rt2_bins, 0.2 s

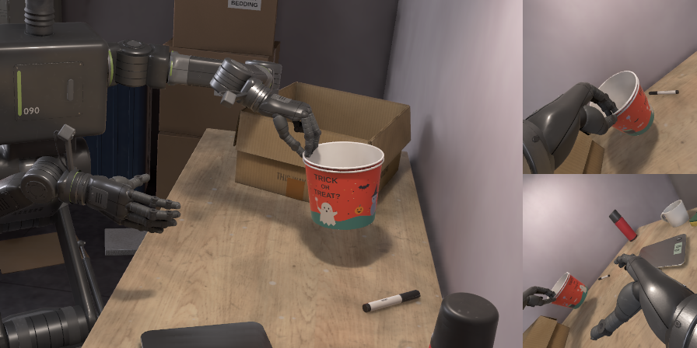R 554 89 994, 1 99 -12, 100 -1 0, 96, tips 15 -27 114, 21 121 114, 4 122 115, -13 122 112, -29 118 91. L 541 421 1033, 33 31 -89, -65 -61 -46, 0, tips 16 -40 123, 25 -52 125, 8 -53 125, -10 -42 56, -22 -41 51. Camera 1668 -411 1556, -78 50 -39, 51 86 9

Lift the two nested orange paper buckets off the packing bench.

0 128 128 128 128 128 128 0 128 128 128 128 128 128 128 128 128 128 128 128 128 128 128 128 96 134 128 127 145 255 128 128 128 128 128 128 128 128 128 128 128 128 128 128 128
